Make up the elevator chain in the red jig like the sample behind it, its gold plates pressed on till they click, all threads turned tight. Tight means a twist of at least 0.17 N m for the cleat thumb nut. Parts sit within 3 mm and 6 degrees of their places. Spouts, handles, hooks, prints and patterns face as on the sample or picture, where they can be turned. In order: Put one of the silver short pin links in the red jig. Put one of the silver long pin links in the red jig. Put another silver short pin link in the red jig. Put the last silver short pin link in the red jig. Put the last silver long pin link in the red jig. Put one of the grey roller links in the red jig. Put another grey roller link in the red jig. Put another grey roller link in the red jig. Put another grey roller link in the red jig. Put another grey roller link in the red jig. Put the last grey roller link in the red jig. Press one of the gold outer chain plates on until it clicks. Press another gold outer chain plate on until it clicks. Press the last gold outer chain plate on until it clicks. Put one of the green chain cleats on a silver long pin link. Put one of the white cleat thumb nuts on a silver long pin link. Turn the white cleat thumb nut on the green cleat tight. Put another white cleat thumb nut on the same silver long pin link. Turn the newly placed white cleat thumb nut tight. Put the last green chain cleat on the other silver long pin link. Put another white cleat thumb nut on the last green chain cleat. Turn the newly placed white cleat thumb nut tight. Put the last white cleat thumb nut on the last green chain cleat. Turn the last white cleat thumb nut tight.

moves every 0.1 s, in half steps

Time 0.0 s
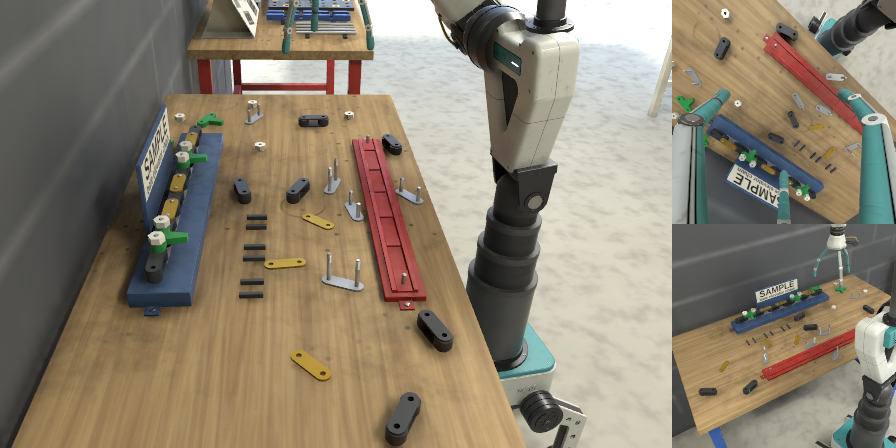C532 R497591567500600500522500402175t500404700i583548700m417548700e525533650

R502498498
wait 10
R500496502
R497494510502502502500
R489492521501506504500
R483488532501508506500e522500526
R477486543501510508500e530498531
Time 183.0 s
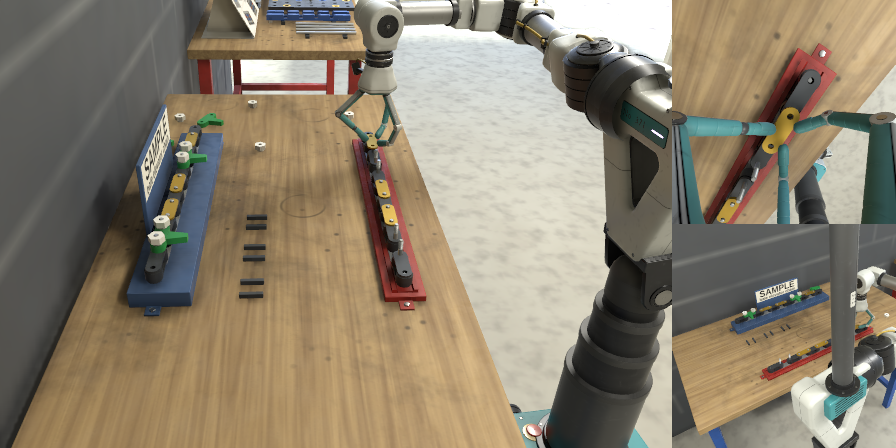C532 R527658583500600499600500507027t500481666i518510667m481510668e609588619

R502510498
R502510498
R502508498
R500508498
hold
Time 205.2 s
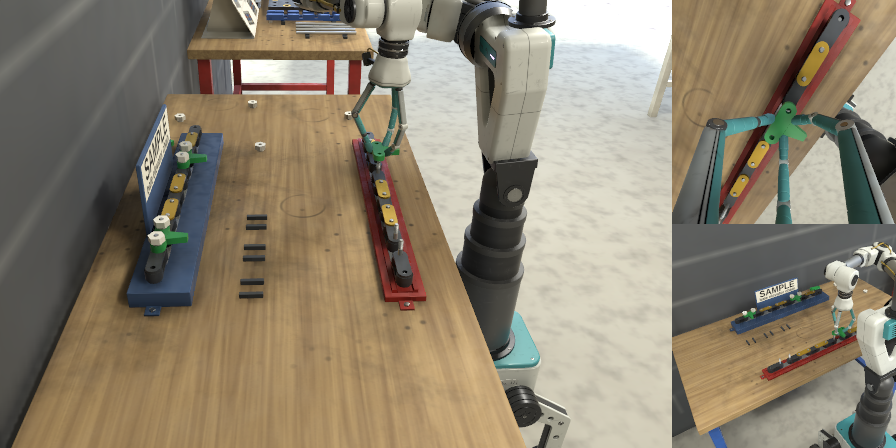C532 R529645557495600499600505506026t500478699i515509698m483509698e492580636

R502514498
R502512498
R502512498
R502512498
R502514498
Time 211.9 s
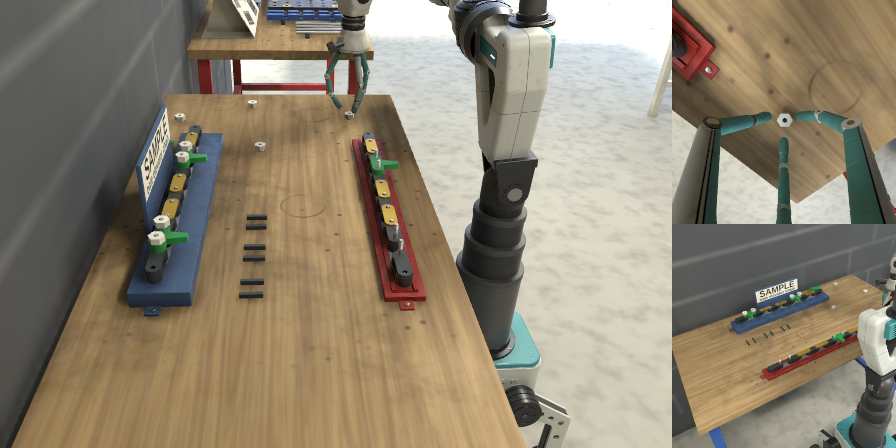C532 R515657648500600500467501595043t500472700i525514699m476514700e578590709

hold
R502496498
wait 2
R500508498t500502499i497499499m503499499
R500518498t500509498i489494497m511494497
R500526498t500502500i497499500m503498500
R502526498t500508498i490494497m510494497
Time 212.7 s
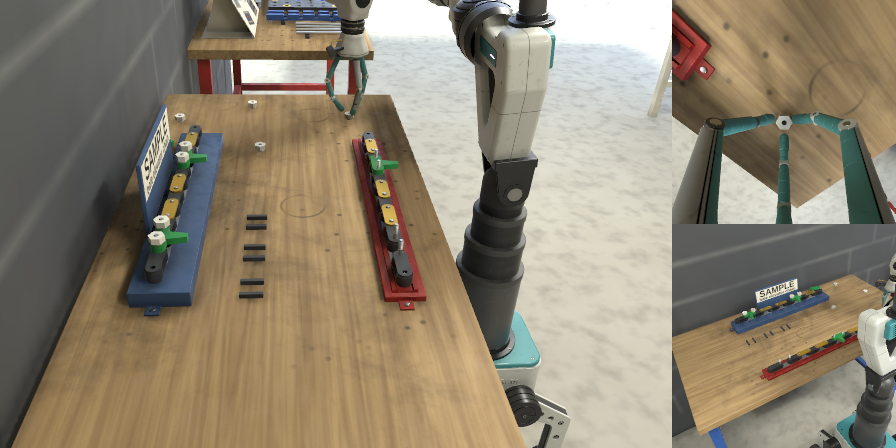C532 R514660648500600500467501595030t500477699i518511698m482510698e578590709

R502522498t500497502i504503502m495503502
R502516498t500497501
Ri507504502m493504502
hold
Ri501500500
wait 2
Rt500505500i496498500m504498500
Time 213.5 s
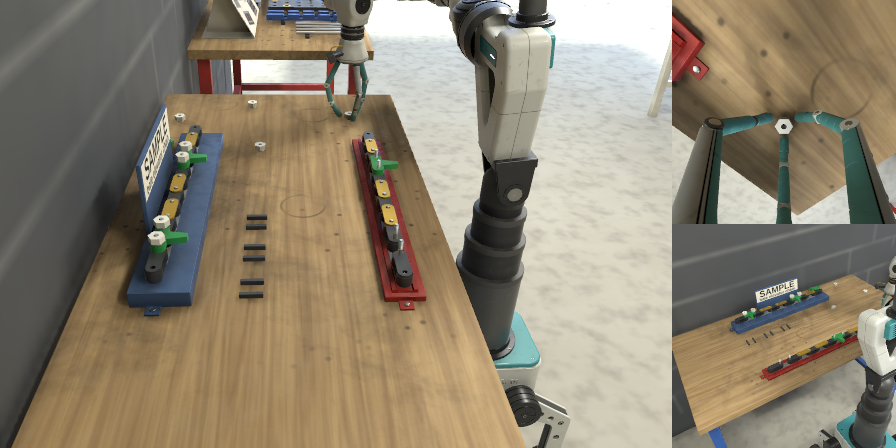C532 R514663648500600500467501595038t500475699i522513699m478513699e578590709

hold
Rt500505500i496498500m504498500
Rt500505500i496497500m504497500
Rt500505500i496497500m504497500
Rt500505500i496498500m504497500
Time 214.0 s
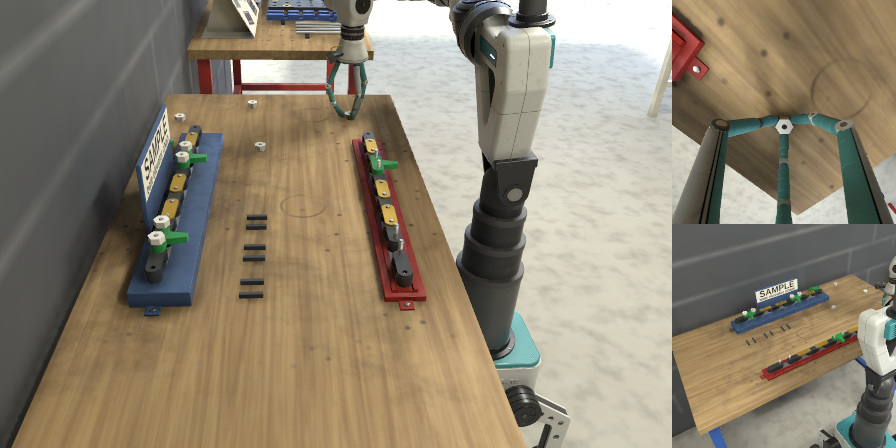C532 R514663648500600500467501595023t500483699i516509699m484509699e579590709

Rt500501500i499500500m504498500
Rt500506498i492495497m508496497
Rt500512495i484490493m516491493
Rt500518493i477486490m522487490
R502492498i477487491
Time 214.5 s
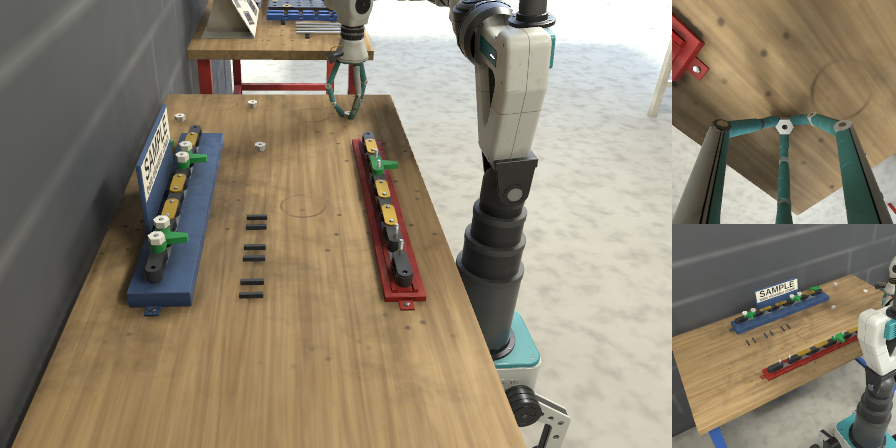C532 R514663648500600500467501595018t500485698i515508699m487508699e579590709

R502480496500498500500
R500466484500488500500t500516495
R496454462500474500500
R489450436502454500500
R485454408500430500500
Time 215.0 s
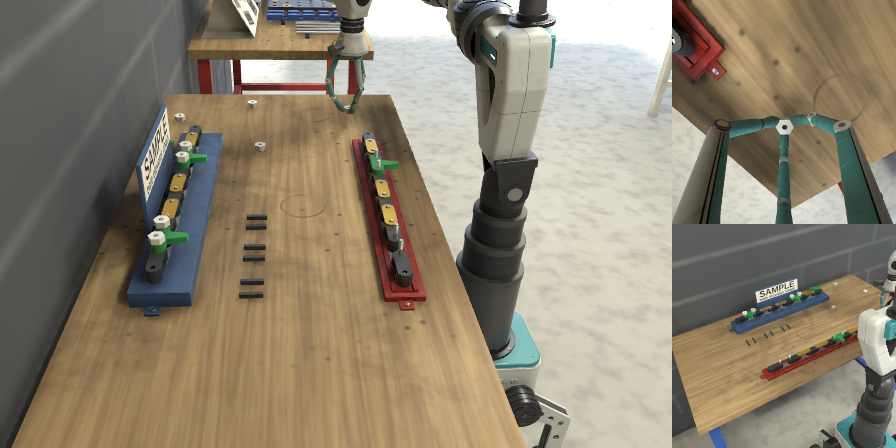C532 R514657645500600499459501591018t500486698i514508699m486508699e573591708

R485460390500412500500e378512475
R487466382500402500500e368508463
R491468380500400500500e366502453
R495470380500400500500
R499470380500400500500
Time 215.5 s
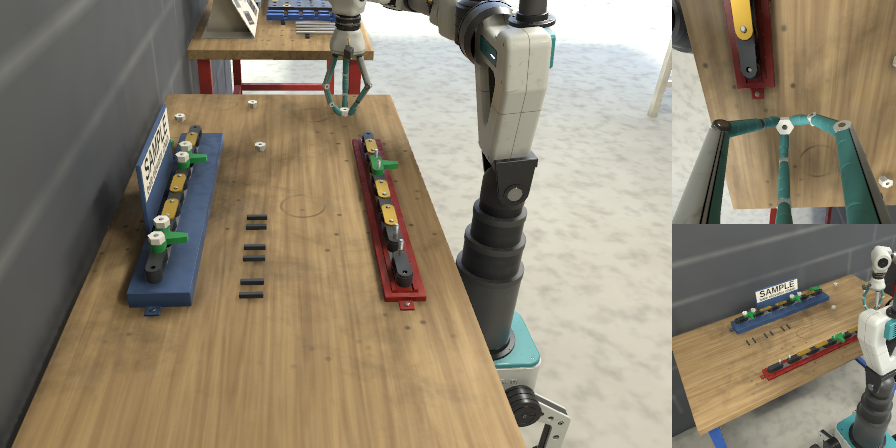C532 R511650622500600500412500548018t500486698i514508699m486508699e543593700

R505470380500400500500
R513472380498400500500
R519472380498400500500
R527472382498398500500e399484405
R533472384500398500500e407464401
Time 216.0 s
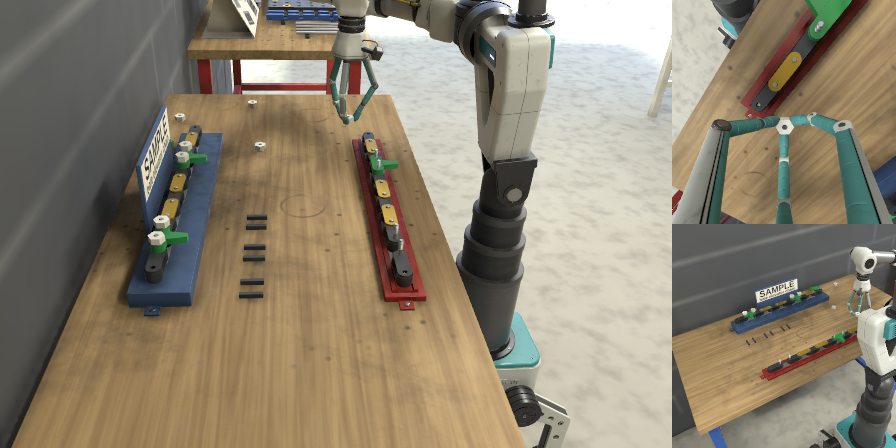C532 R512644595500600500405500470018t500486698i514508699m486508699e516592680

R541472386500400500500e415460397
R547472390500400500500e423466389
R553474393500402500500
R557478397498408500500
R553492411498424500500
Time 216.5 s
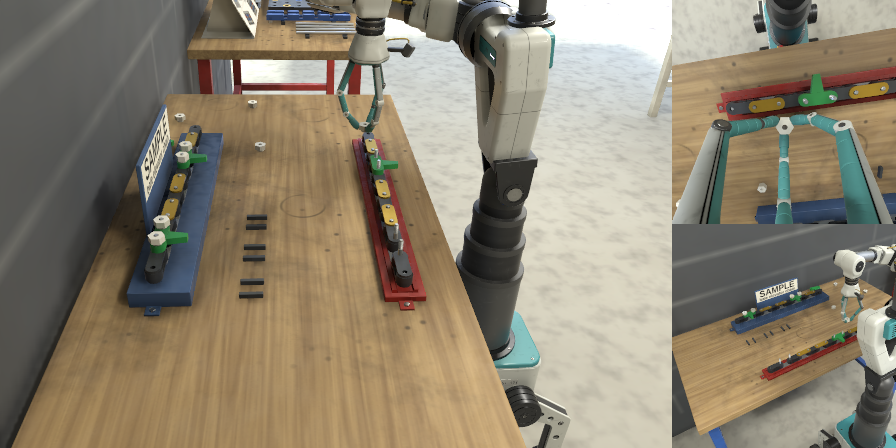C532 R520639574500600501443501418018t500486698i514508699m486508699e498585654

R539514436498446500500
R526526462500468500500
R514526484
R506516494
hold
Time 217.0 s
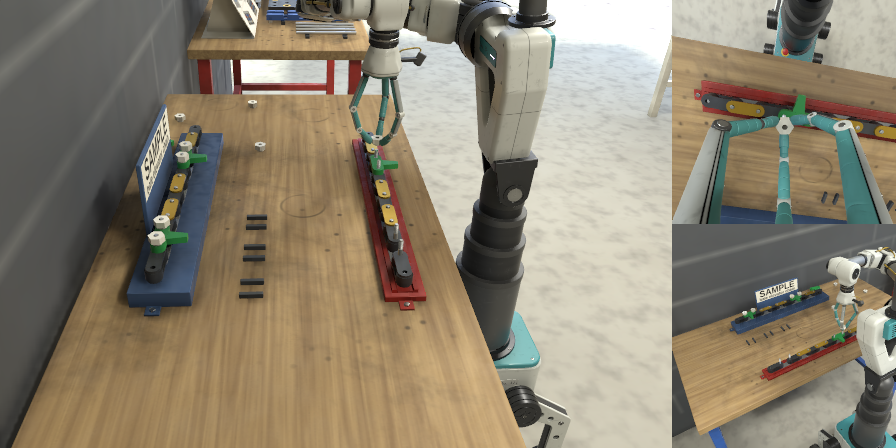C532 R527642564500600501471500404018t500486698i514508699m486508699e494588643

R502502498
R502500498
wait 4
R502500498
R502504500498500498500
hold
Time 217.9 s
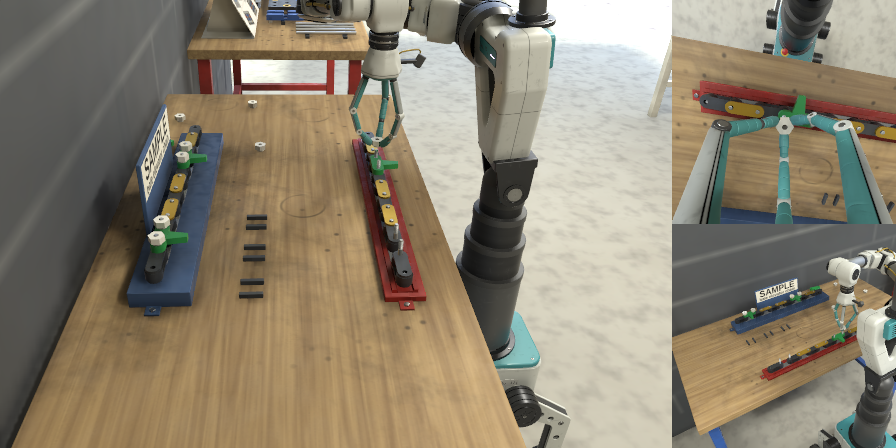C532 R527643564500600500471500404018t500486698i514508699m486508699e494588643

R502504500
R502504500
R502506498
R502510498
R502512498
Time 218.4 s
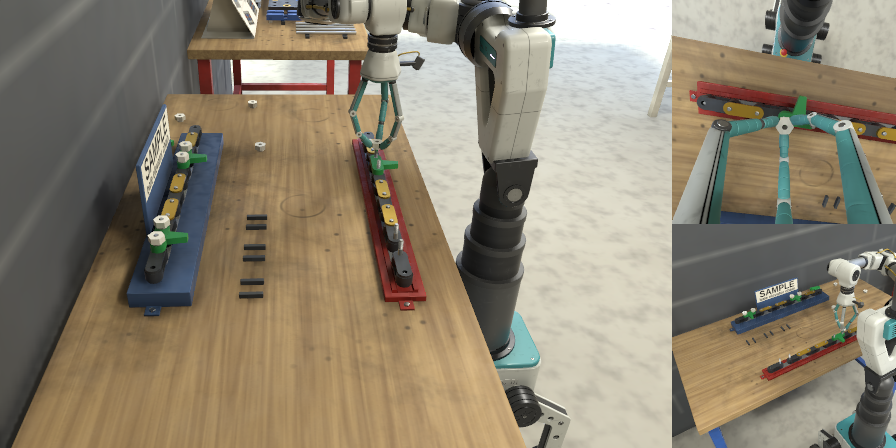C532 R527645564501600499471499404018t500486698i514508699m486508699e494590644

R502514498
R502512498
R502512498
R502512498
R502512498
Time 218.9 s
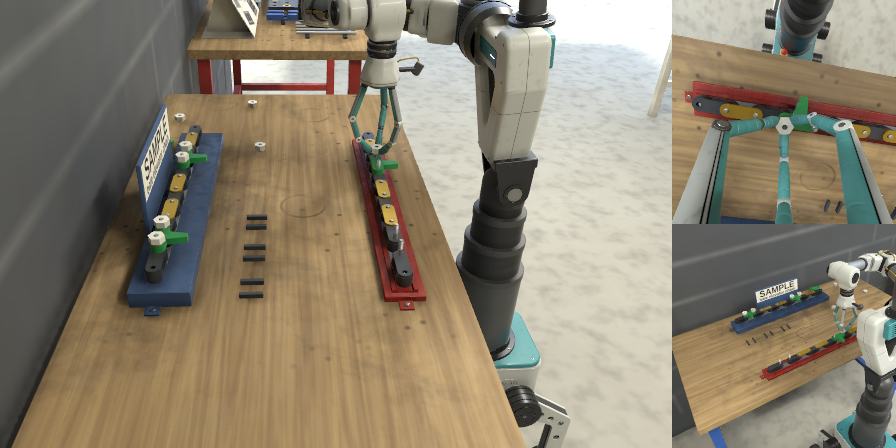C532 R527648564501600499471500404018t500486698i514508699m486508699e494592645

R502510498
Rt500515495i478487490
R504502498
hold
hold
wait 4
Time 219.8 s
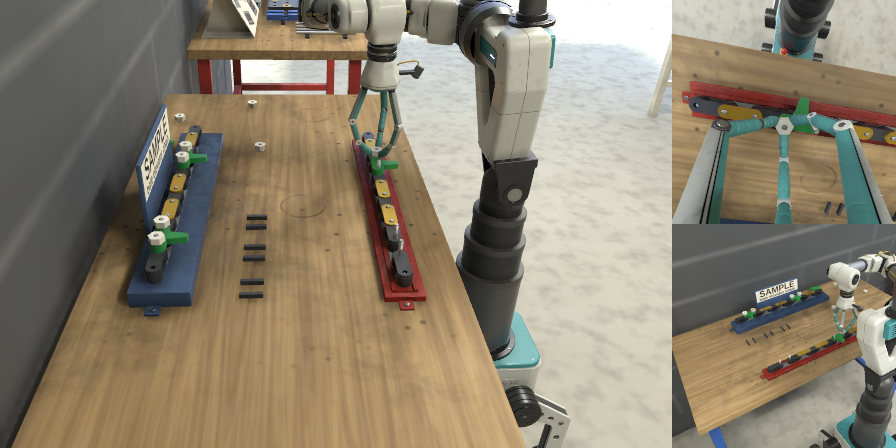C532 R527649564501600499471499404018t500485699i514508699m486508699e494593645

R502500498500544500500e504492512
R502500498500590500500
R502500498500626500500
R504500498500638500500
R502500498500640500500e504480510
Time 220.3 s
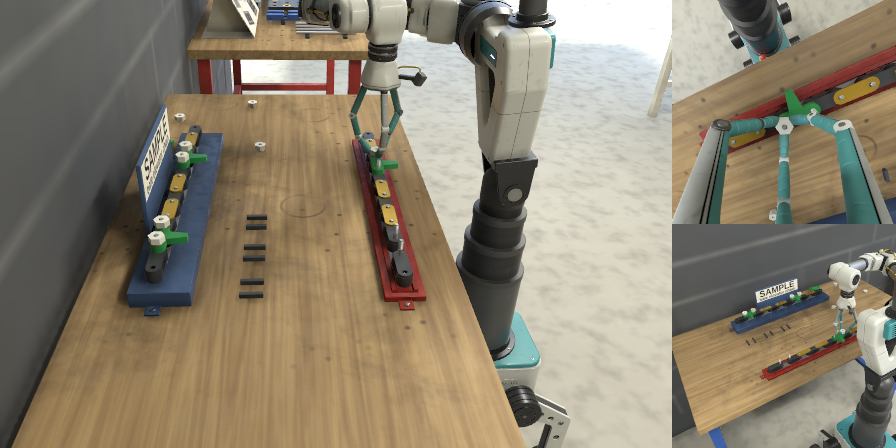C532 R527649564500600499417499444018t500485699i514508699m487508699e494590645

R502500498500642500500
R502500498500642500500
R502500498500642500500
R502500498500642500500e504482508
R502500498500642502500
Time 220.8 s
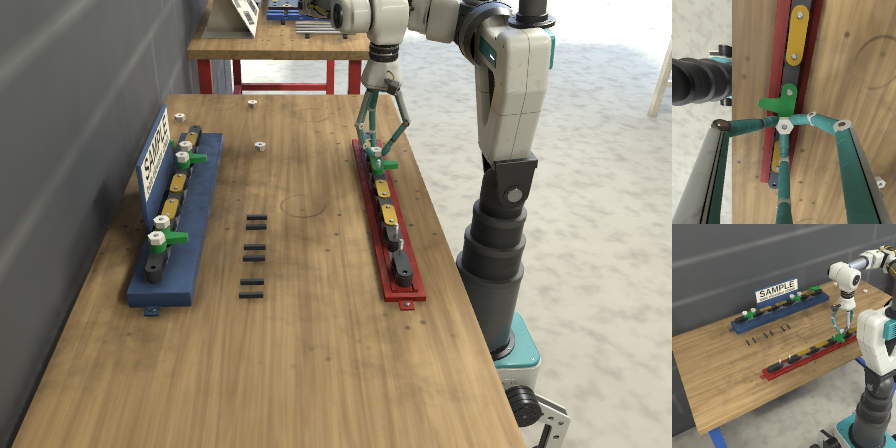C532 R527649564499600499405500532018t500485699i515507699m487508699e495586646

R502500498500640502500
R502500498500640500500i477489491m520486491e506476506
R500500498500640500500
R500500498500642500500
R502500500500642500500
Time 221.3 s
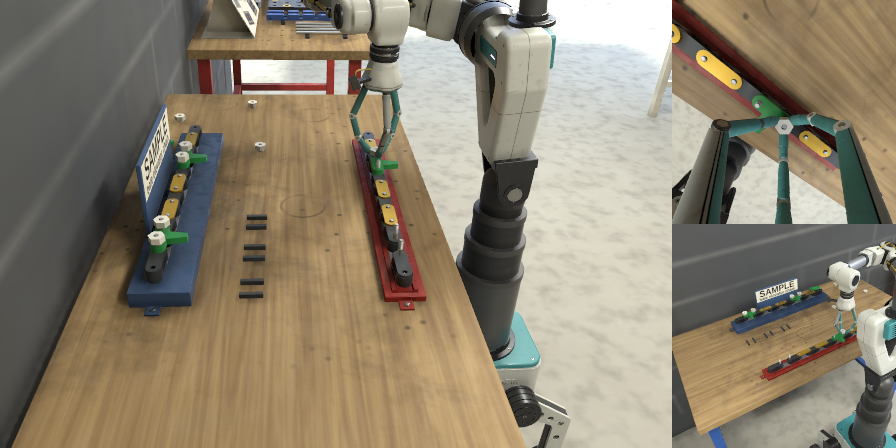C532 R527649564499600500487499599018t500485699i514508699m486507699e495581645

R502500500500642500500
R502500500500640500500e506480508
R502500500502640500500
R502500498502640500500
R502500498500640500500e508476510
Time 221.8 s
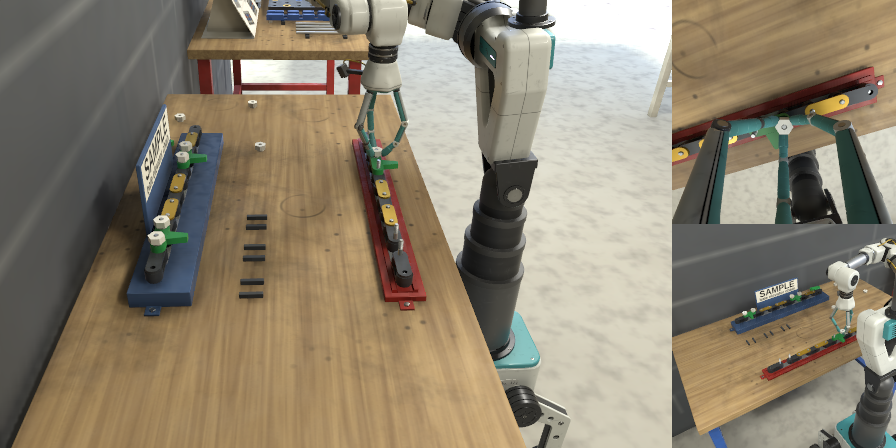C532 R527649564500600501577499563018t500485699i514508699m486507699e496576645

R502500500500640500500
R502500500500642500500
R502500500500642500500
R502500498500642500500i479488491m522488491e510474512
R502500498500640500500
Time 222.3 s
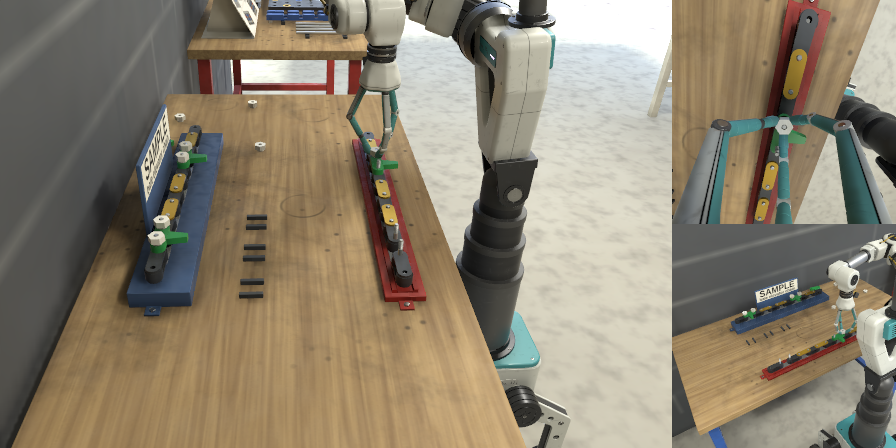C532 R527649564501600500597499477018t500485699i514508699m486507699e497571647

R502500498500632500500
R502500498500596500500
hold
hold
hold
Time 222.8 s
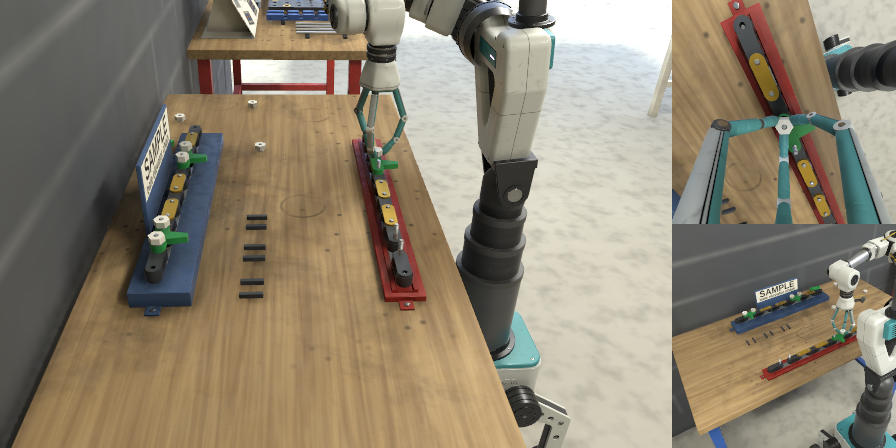C532 R527649564501600500565499424018t500485699i514507699m487508699e498567647

hold
hold
R504500498500496500500t500508498i489494496m511493496
R504500498500488500500t500499500i500500501m500500501
R504500498500474500500i501500500m499500500
R502500498500454500500t500499500i501501500m499501500
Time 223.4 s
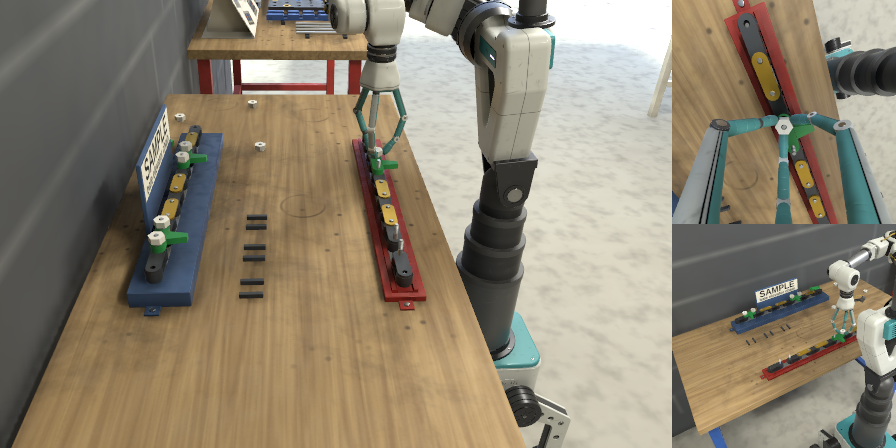C532 R527649564501600500571499430022t500483699i515508699m484508699e498568647

R502500498500424500500t500499499i502501499m499501499
R502498498500396500500t500498500i502501500m499502500e496522504
R502498498500376500500t500496500i503501500m498502500
R502498498500368500500m498502500
R504498496500366500500t500499500m499502499
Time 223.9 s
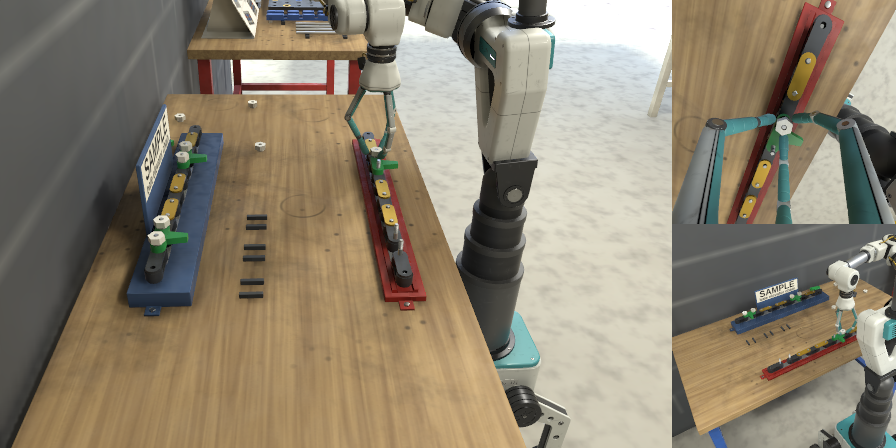C532 R527649564501600500600499491029t500479699i519510699m482510699e497572647

R504498498500366500500t500499500m499501500e496524498
R502498496500366502500i500501500
R502498498500366502500
R502498498500366502500i501501500
R504498498500366500500e498522504
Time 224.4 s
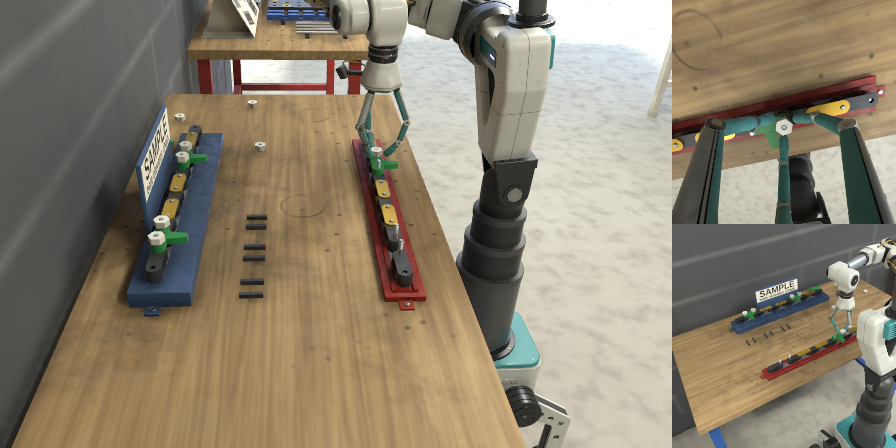C532 R527649564500600501556499583032t500478699i519511699m481511699e495577645

R504500498500366500500
R502498498500366500500
R502498500500366500500
R502498500500366500500e502518508
R502498498500368500500
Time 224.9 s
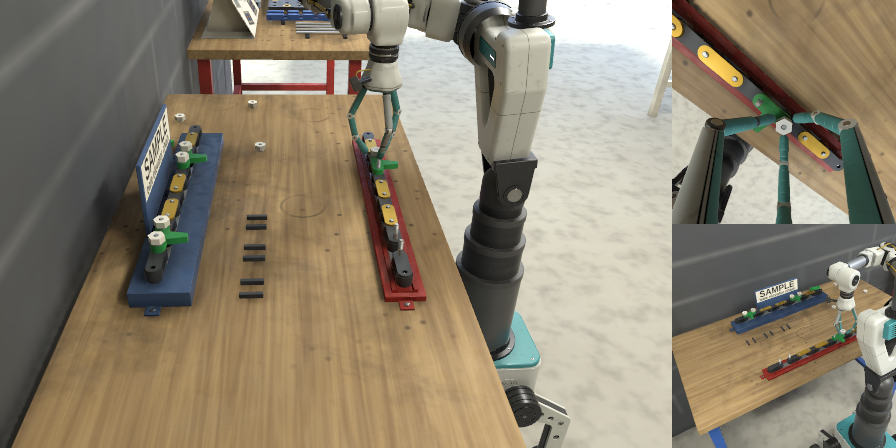C532 R527649564499600500464499593032t500478699i520511699m481511699e495582645

R502500498500368502500
R502500498500366500500
R502498498500366500500
R502498498500366500500
R502498498500366500500e502520510
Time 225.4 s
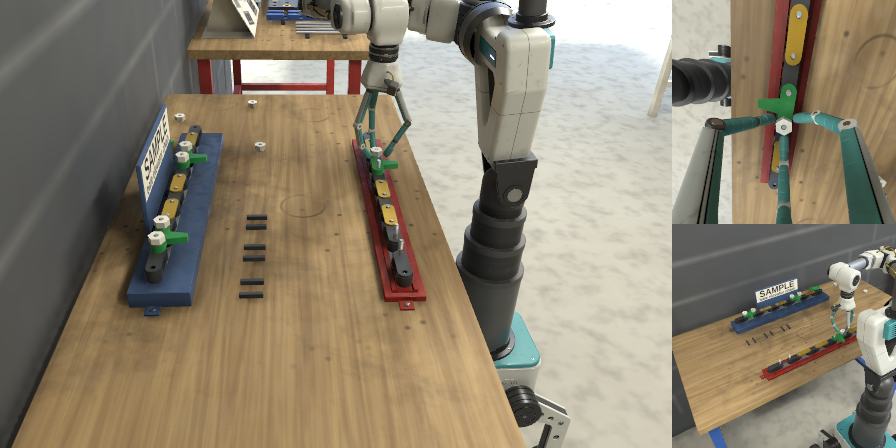C532 R527649564499600499403499523032t500478699i520511699m481511699e494586645

R502498498500366500500
R502498498500366500500
R502498498500366500500
R502498498500366500500e502518508
R502498498500366500500
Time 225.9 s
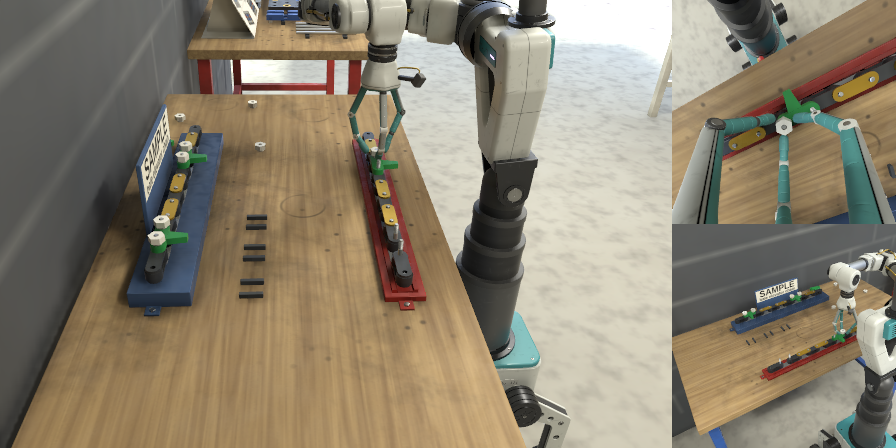C532 R527649564500600499426499433032t500478699i520511699m481511699e494590646

R502498498500374500500
R502500498500410500500
R502500498500450500500
hold
hold
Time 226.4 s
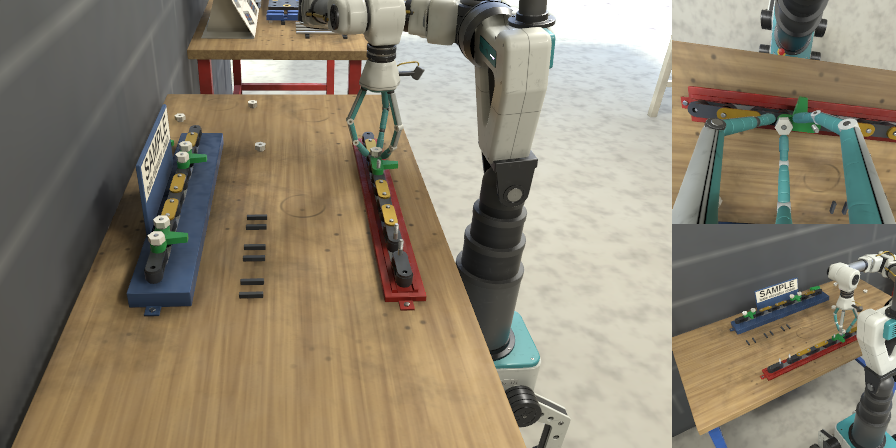C532 R527650564501600499467499406032t500478699i520511699m481511699e494593645

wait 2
Rt500503500i496498500m504498500
hold
Rt500503500m504498500
Rt500503500i496498500m504498500
Rt500503500m504498500
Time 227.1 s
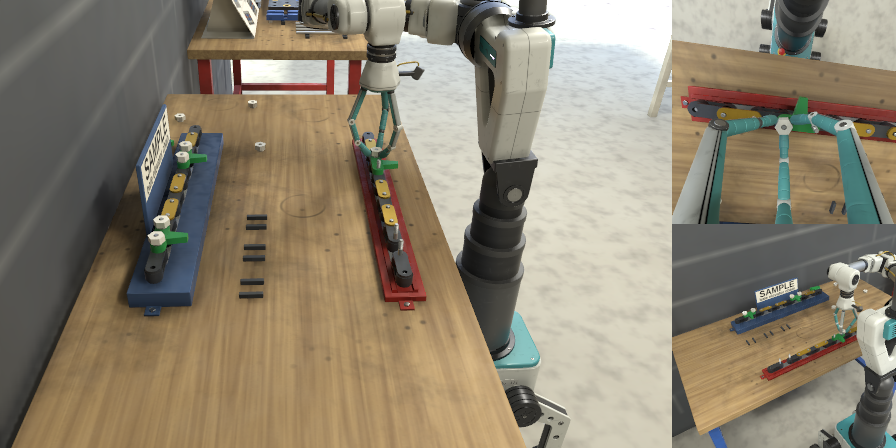C532 R527650564501600499467499406022t500482699i515509699m485509700e494593645

Rt500503501i496498500m499500500
Rt500502500i496498499m504497499
Rt500508497i488493495m514492495
Rt500511495i485491493m518490493
Ri485491494m516491494
R502498498500524502500
R502496498500566502500t500510497
R502496498500606500500i485493495e504484510
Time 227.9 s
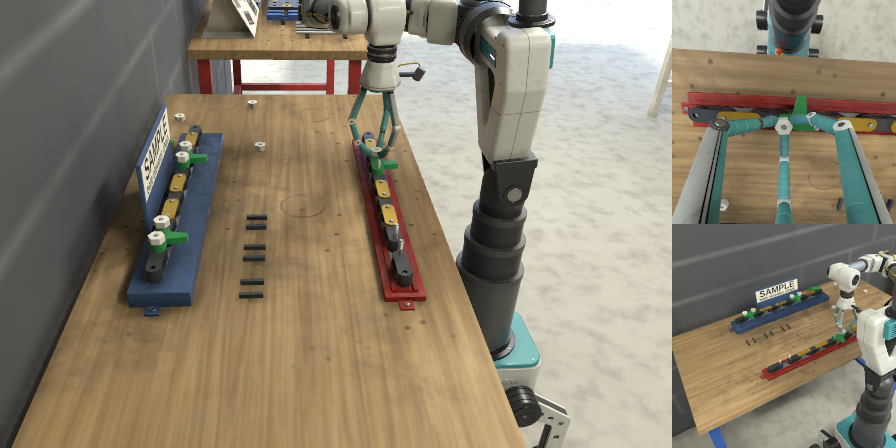C532 R527650564500600499455499411019t500484698i514507699m487508699e494592645

R504498498500628500500
R504498498500638500500
R504498498500640500500
R502498498500640500500e504478508
R502498498500640500500
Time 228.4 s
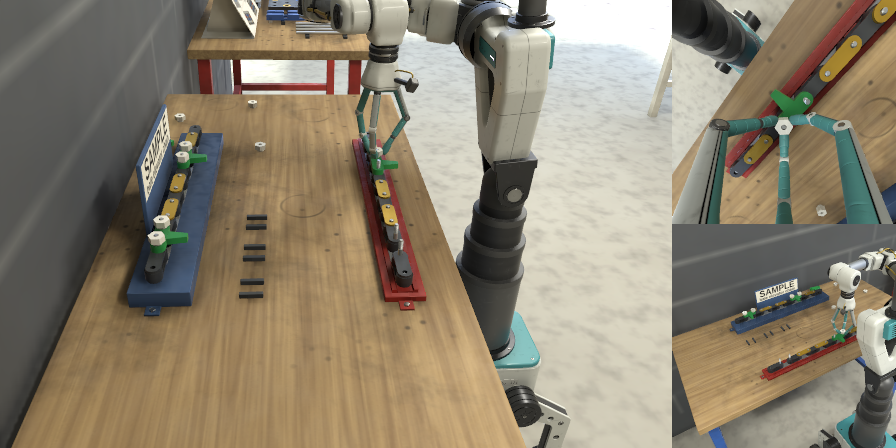C532 R527650564499600499401499486019t500484698i514507699m487508699e494588646

R502498498500640500500
R502498498500640500500
R502498498500640500500e504480506
R502498498500640500500
R502498498500640500500
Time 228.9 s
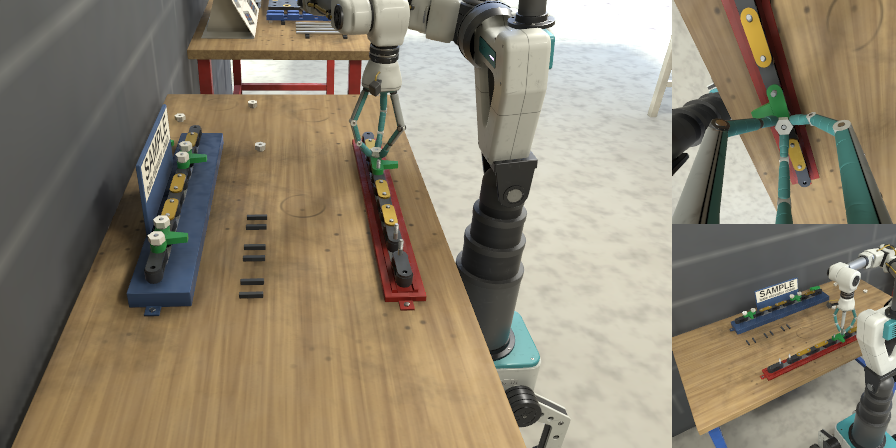C532 R527650564499600500435499576019t500484698i514507699m487508699e495583645

R502498498500640500500
R502498498500640500500i484493494m514490494e506478508
R502498498500638500500
R502498498500638500500
R502498498500640500500
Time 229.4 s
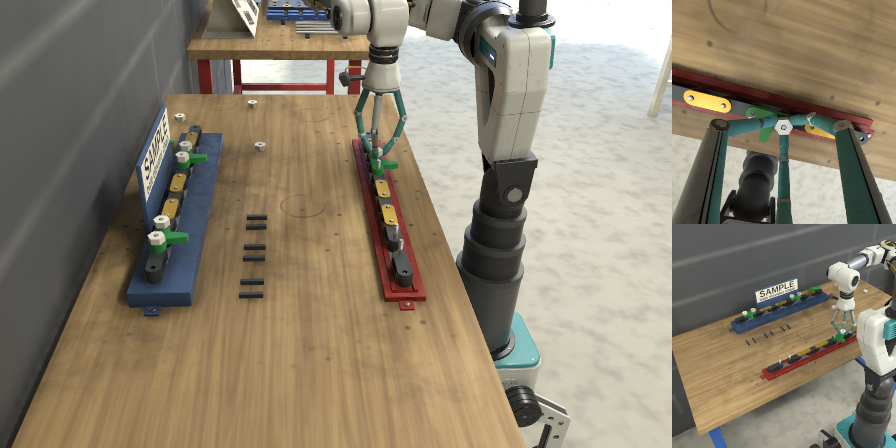C532 R527650564500600501530499596019t500484698i514508699m486508699e495579645

R502498498500640500500e508476510
R502498498500640500500
R502496498500640500500
R502498498502640500500
R500498498502640500500
